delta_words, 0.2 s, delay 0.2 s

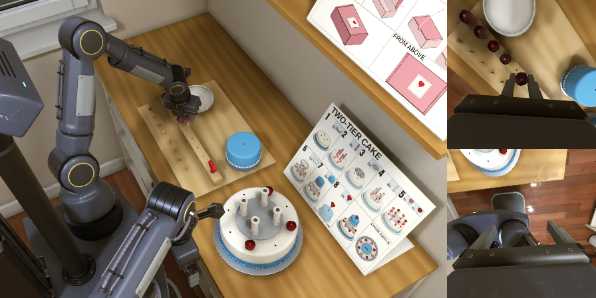R -101 906 416, 0 100 0, 47 0 -88, 110. L -136 1121 1026, 9 97 21, 95 -1 -33, 26. Base. Camera 1238, -1 78 62, 100 1 0

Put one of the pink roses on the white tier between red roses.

R near 1 tipaway 0 L right 61 up 35 near 66 cw 13 close 1 B500500500
